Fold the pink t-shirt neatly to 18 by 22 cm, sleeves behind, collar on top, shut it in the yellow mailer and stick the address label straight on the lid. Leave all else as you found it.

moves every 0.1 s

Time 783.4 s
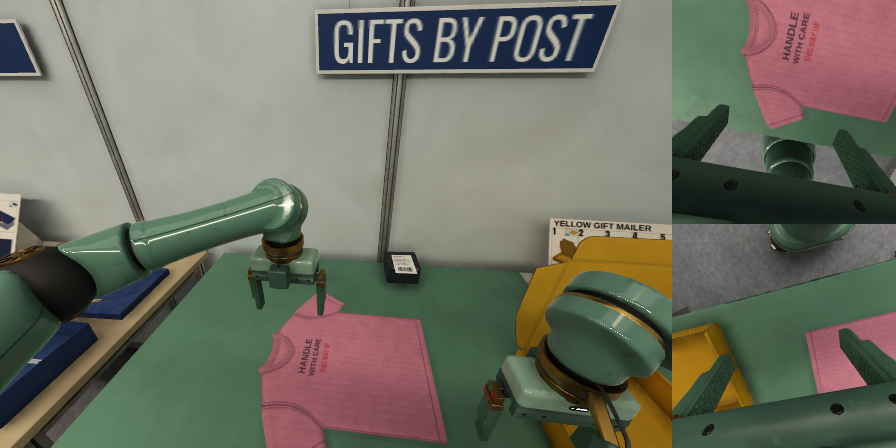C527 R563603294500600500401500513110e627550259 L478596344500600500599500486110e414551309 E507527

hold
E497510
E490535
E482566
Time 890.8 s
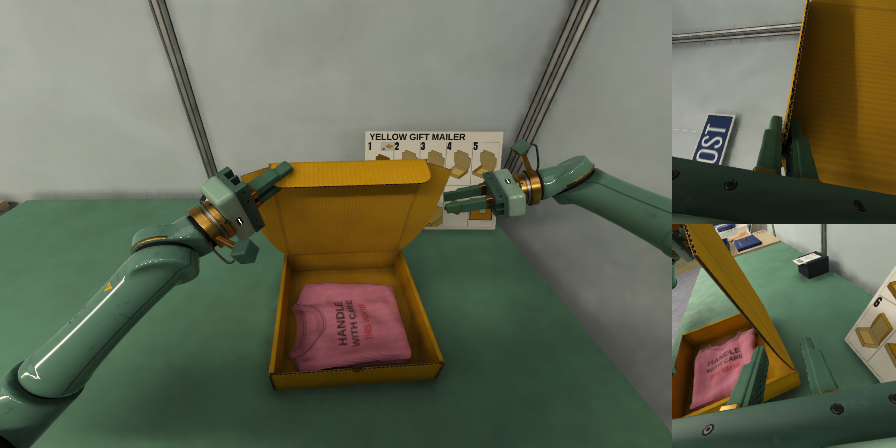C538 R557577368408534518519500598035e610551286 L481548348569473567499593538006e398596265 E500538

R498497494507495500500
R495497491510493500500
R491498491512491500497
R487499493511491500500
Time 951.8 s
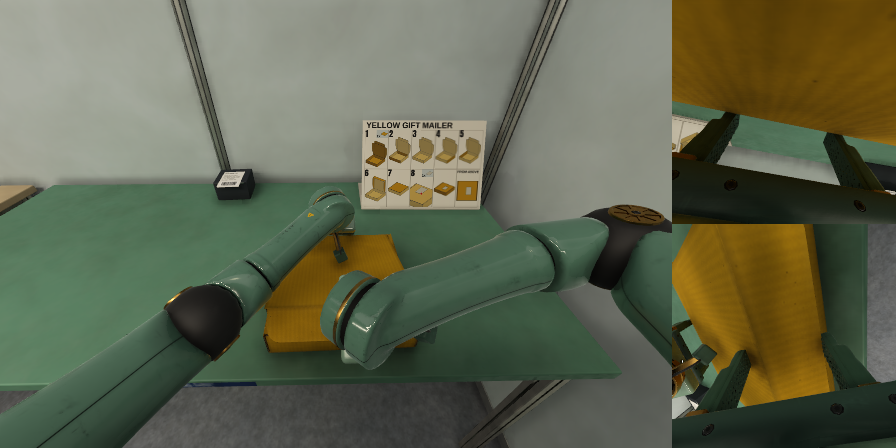C538 R505604316498584554502554416074e577550302 L497616389498578562400500497088e458575295 E500538

R500498506499500500490
R500498507499500500490
R500499507498500500490
R500500508
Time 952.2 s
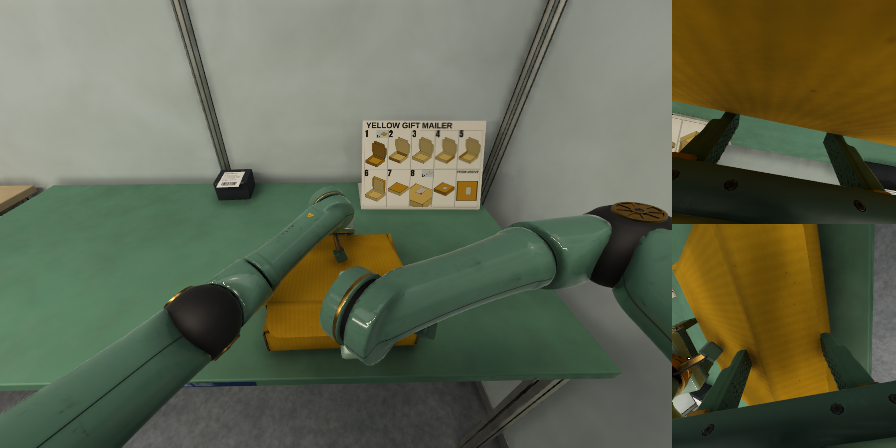C538 R505603317498583555502555417072e577549302 L497616390498578563400500497088e458575295 E500538

R500500508
R500500509
R500501509
R500502509
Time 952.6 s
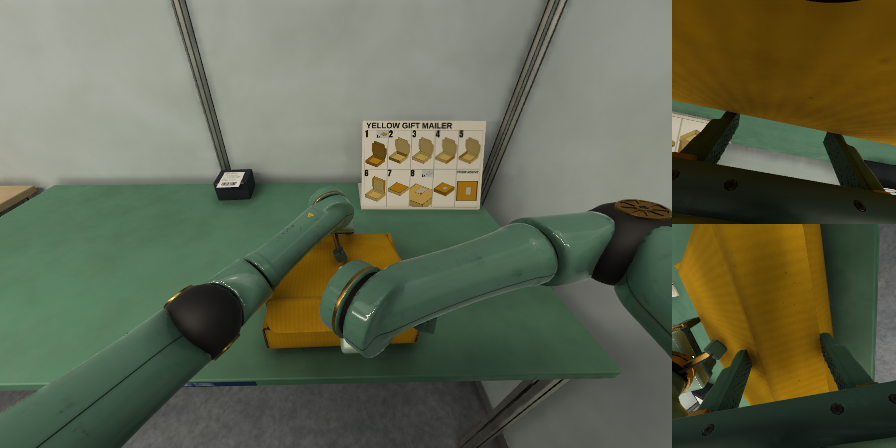C538 R505602319498583556503556417072e577548302 L496616390498577563400500497088e458574295 E500538

R500503509
hold
hold
hold
R501509510495501499500
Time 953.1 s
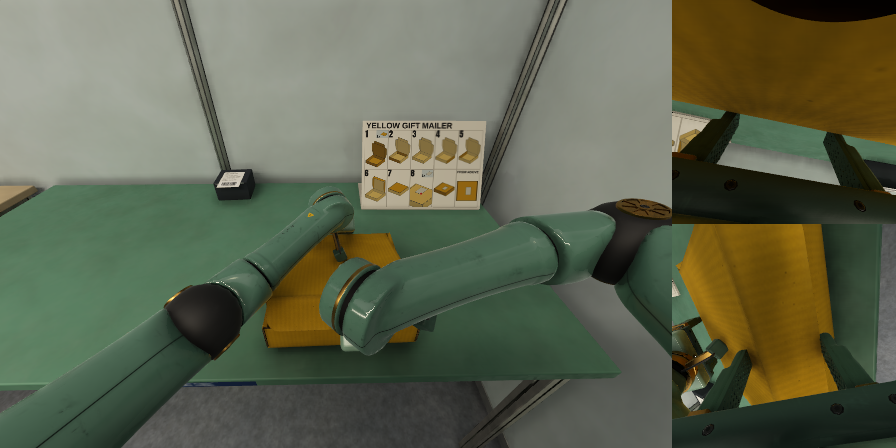C538 R505601319498583556503556417072e577548302 L496616390498577563400500496088e458574295 E500538

R502512513493501499500
R502512512493501499500
R502511509494501499490
R502511506495502499490
